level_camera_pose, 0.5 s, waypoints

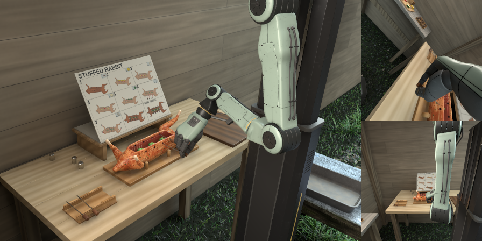R 48 742 1231, -21 97 16, -67 -2 -74, 0, tips 20 42 148, 22 69 150, 8 54 76, -14 51 68. Base. Camera 839, 2 44 90, 100 -4 0
R512686558479597516433498426000t500500500i500500500m500500500r500500500 B500500500

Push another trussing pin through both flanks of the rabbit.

R502687569480596517433499426001t502511497i501489497m500499500
